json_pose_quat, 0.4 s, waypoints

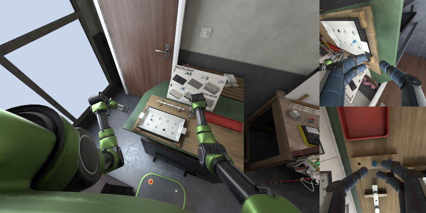R 696 -72 897, 0 0 -100, -100 9 0, 21, tips 0 -19 145, 12 25 146, -12 14 145. L 504 411 966, 30 -63 -72, 32 77 -54, 26, tips 0 22 145, 12 -21 147, -12 -21 147. Base. Camera 104 23 1710, 55 17 -82, 29 -96 0
{"right": {"position": [0.696, -0.072, 0.897], "rotation": [0.001, -0.676, 0.737, -0.001], "gripper": 0.021, "thumb": [0.000, -0.019, 0.145], "index": [0.012, 0.025, 0.146], "middle": [-0.012, 0.014, 0.145]}, "left": {"position": [0.504, 0.411, 0.966], "rotation": [0.199, 0.107, 0.921, -0.318], "gripper": 0.026, "thumb": [0.000, 0.022, 0.145], "index": [0.012, -0.021, 0.147], "middle": [-0.012, -0.021, 0.147]}, "base": [0.000, 0.000, 0.000]}

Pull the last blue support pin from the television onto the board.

{"right": {"position": [0.626, 0.054, 0.916], "thumb": [0.000, -0.020, 0.146], "index": [0.012, 0.019, 0.146], "middle": [-0.012, 0.019, 0.146]}, "left": {"position": [0.503, 0.411, 0.965]}}
